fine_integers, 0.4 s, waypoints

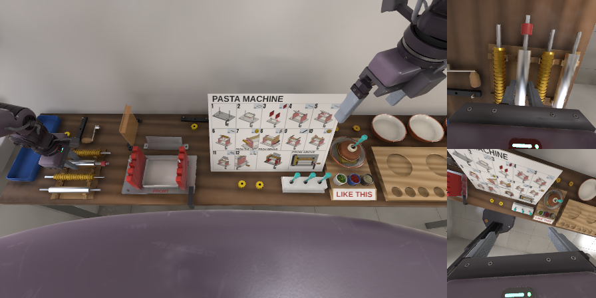R 377 -276 438, 0 0 -100, 34 -94 0, 110. L 429 541 46, 1 0 -100, -100 1 -1, 23. Base. Head 0 63. Camera 120 2 767, 45 0 -89, 0 -100 0
37663,-27610,43806,30933,5462,-32,11000,42887,54145,4579,-22101,22317,-106,2339,0,0,0,-11,10986

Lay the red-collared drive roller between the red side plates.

37622,-27640,43813,30948,5467,-4,11000,42527,53583,11493,-22103,22304,-100,0,-7,-3,3,-5,10982
